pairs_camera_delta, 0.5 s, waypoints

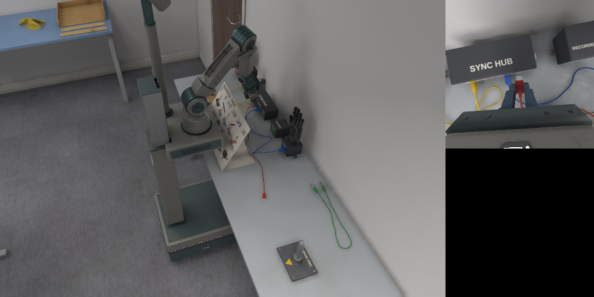R 202 -265 2143, 35 62 71, 20 69 -70, 17. Base. Camera 1465, -2 -69 -72

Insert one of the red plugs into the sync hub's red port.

position x=-14 y=-4 z=+56 rotation rx=+1.8 ry=-3.8 rz=-3.7 grip=-17 | base forward=+0 left=+0 turn_left=+0.0
